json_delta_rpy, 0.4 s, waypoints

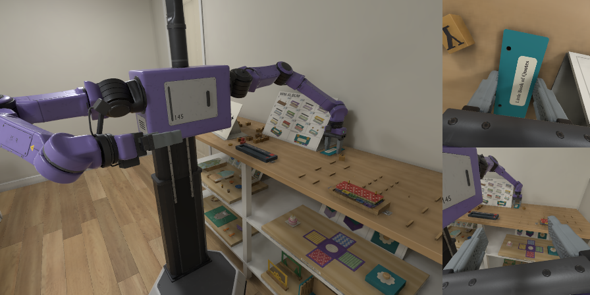R 372 -202 327, -18 98 -7, 95 19 23, 94. L 221 744 17, 0 0 -100, -100 -2 0, 55. Base. Camera 917 -387 505, -79 50 -35, 55 84 -5

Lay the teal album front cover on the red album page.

{"right": {"position": {"x": -0.3, "y": -0.4, "z": 0.2}}, "left": {"position": {"x": 41.0, "y": -40.7, "z": 59.7}, "rotation": {"roll": -0.1, "pitch": 0.0, "yaw": 0.0}, "grip": 0.48}, "base": {"forward": -0.2, "left": 0.0, "turn_left": 0.0}}
